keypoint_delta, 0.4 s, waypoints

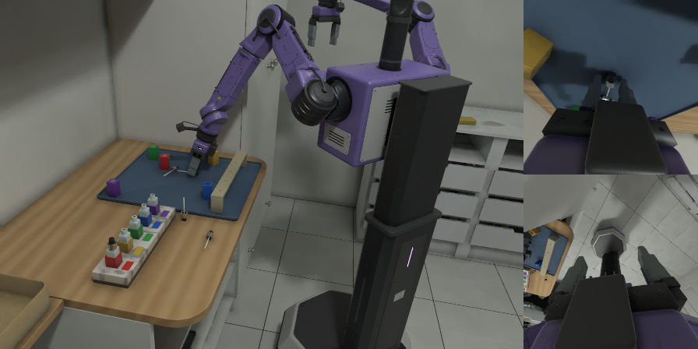R 242 285 1634, 0 100 0, 84 0 54, 94. L -188 674 1314, -32 95 5, -16 0 -99, 34. Base. Camera 704, 3 46 89, 100 -6 0

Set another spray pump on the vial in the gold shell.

R500500500500500500500500500 L500505499503501523497500482 B500500500
